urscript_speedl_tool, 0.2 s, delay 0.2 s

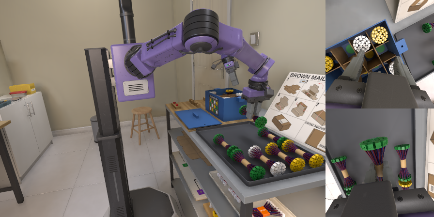R 358 282 757, -2 99 15, 98 -1 19, 17. L 403 201 1079, 24 93 -26, -43 -14 -89, 68. Base. Camera 407, -2 29 96, 100 7 0

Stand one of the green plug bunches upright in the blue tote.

speedl(in_tool([0.199, -0.015, -0.052, 0.01, 0.75, -0.01]), a=5) # right
rq_move(234) # right
speedl(in_tool([-0.017, 0.188, -0.068, -0.54, 0.34, -0.08]), a=5) # left
rq_move(72) # left
set_base([0.000, 0.000, 0.00])
